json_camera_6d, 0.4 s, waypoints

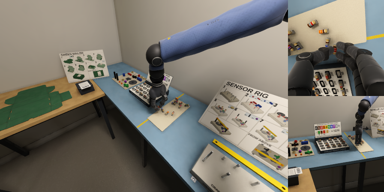R 100 70 673, 13 75 65, -91 35 -22, 3, tips 0 -17 176, 15 9 178, -15 9 178. Camera 540, 0 -78 -62
{"arm": {"position": [0.100, 0.070, 0.673], "rotation": [0.395, 0.562, -0.727, -0.909, 0.352, -0.221], "gripper": 0.003, "thumb": [0.000, -0.017, 0.176], "index": [0.015, 0.009, 0.178], "middle": [-0.015, 0.009, 0.178]}}

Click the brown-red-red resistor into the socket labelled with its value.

{"arm": {"position": [0.087, -0.007, 0.739], "rotation": [0.645, 0.465, -0.606, -0.764, 0.395, -0.510], "gripper": 0.000, "thumb": [0.000, -0.001, 0.170], "index": [0.015, -0.004, 0.173], "middle": [-0.015, -0.001, 0.173]}}
